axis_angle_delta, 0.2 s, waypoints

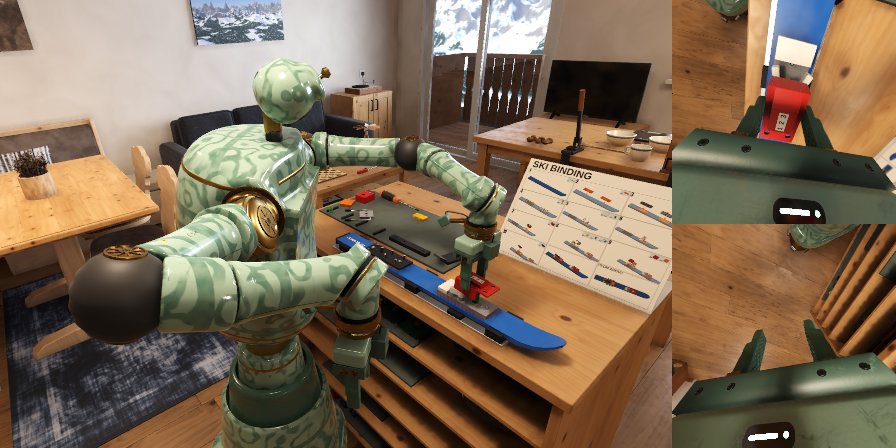R 282 -372 129, 0 0 -100, 17 98 0, 54. L 527 -17 101, -1 -1 -100, 72 69 -1, 49. Base. Camera 321 -848 653, -12 89 -44, 99 11 -4

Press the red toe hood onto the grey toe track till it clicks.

right position: 0.0 0.0 0.0
left position: 0.2 0.4 -0.3; rotation: 0.55 0.80 0.21 0.3; gripper: 3.9
base: 0.0 0.0 0.0
